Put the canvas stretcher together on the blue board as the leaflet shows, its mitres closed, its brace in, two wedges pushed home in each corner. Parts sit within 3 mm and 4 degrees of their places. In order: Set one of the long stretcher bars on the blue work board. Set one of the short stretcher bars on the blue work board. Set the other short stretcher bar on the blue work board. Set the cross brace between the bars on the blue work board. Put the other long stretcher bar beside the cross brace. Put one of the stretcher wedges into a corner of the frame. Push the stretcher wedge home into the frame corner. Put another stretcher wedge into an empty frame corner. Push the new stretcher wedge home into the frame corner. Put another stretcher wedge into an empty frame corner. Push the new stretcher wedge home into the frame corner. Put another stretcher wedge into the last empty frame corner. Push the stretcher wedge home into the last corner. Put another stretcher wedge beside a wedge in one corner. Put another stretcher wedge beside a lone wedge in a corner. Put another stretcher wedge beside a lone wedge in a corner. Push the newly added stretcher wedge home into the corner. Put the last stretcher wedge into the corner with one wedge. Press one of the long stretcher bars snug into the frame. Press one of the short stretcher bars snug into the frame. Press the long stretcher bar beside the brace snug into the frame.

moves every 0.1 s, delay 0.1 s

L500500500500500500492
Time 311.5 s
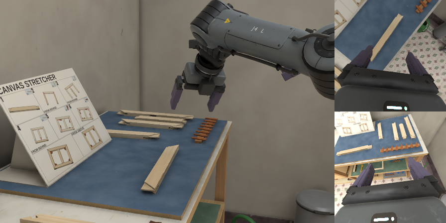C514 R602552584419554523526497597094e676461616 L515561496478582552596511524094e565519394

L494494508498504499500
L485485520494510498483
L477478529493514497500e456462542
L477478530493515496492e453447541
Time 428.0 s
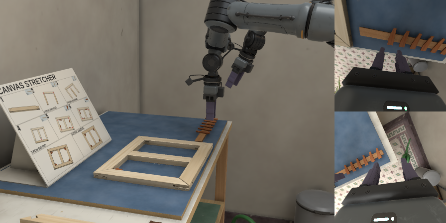C514 R570576662464590523552500585060e663495670 L542598603500600500527500596033e540501535

hold
L501512500
L502525501
L502529500500501499500
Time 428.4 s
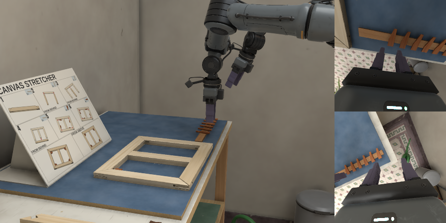C514 R570576662464590523552500585060e663495670 L542604603500600500527500596033e540504536

L501526501
L500520500
L501513500
L500506500
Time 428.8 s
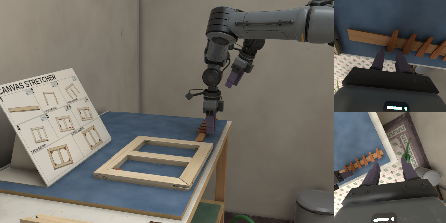C514 R570575662464590523552500585060e663495670 L543612603501600500528500596033e541510537

hold
hold
L500500500500500500495
hold
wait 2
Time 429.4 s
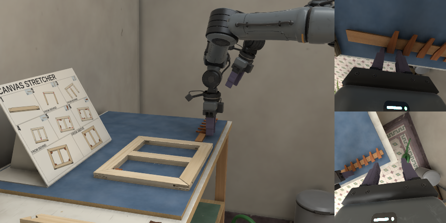C514 R570576662464590523552500585060e663495670 L543613603501600500528500596029e541510537

L501500500500500500495
hold
L500500500500500500495
hold
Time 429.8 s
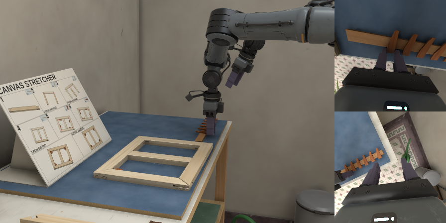C514 R570576662464590523552500585060e663495670 L543613603501600500528500596023e541510537

L500500500500500500495
hold
L500499500500500500495
hold
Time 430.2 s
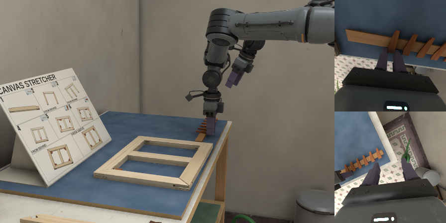C514 R570576662464590523552500585060e663495670 L543613603501600500528500596019e541510537

hold
hold
L500485500
L498471499501500501500
L489466494503501503500
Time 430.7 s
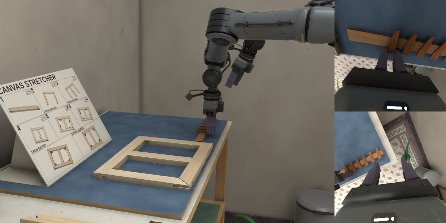C514 R571576662464590523552500585060e663495670 L543610603501600500528500596019e541509537

L481471486505503505500
L470483477507505508500e482480461
L461496471509506510500
L458502468508506509500
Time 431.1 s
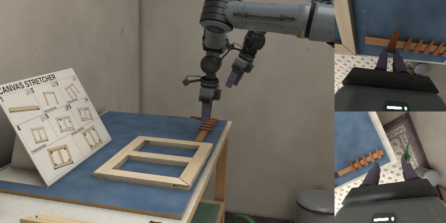C514 R570576662464590523552500585060e663495670 L535598597493599508532495595019e535499525

L459504468505506507500
L460506467501507503500
L462507466497507499500
L462509465494506495500e498498486
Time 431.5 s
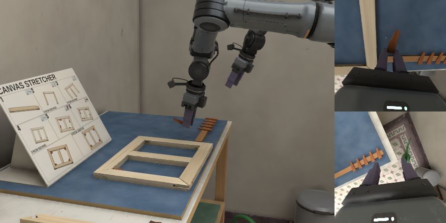C514 R570575662464590523552500585060e663495670 L516600583484597516542492590019e529499506

L464509465491506492500e499500496
L468508469490506491500e500505506
L473508474491505492500e501509512
L482506481493503494500e501509510
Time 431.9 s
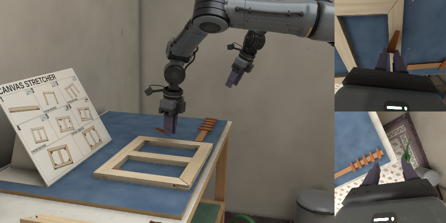C514 R570575662464590523552500585060e663495670 L499604567497600504551498586019e528501504

L489503488496502496500e501507507
hold
L499500499
hold
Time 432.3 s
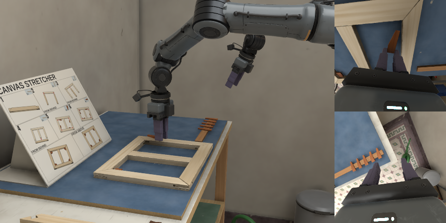C514 R570576662464590523552500585060e663495670 L495606562503600499553499585019e529503506

hold
hold
hold
L500500501
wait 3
L498508503
